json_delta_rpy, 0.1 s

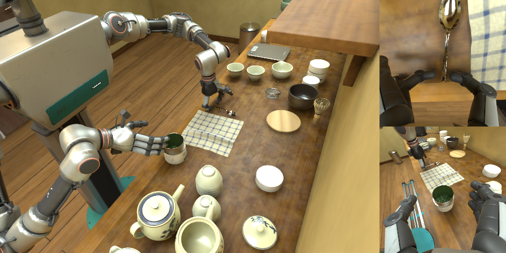R 403 18 1026, 36 81 -46, 91 -41 0, 109, tips 0 -64 145, 23 63 147, 0 63 147, -23 63 147. L 432 410 863, 12 6 -99, -21 -97 -9, 23, tips 0 21 129, 23 -102 130, 0 -20 131, -23 -94 136. Base. Camera 834 -384 1575, -42 60 -68, 86 50 -9

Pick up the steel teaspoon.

{"left": {"position": {"x": -0.3, "y": -0.5, "z": -0.5}, "rotation": {"roll": -0.6, "pitch": 0.1, "yaw": 0.2}}}
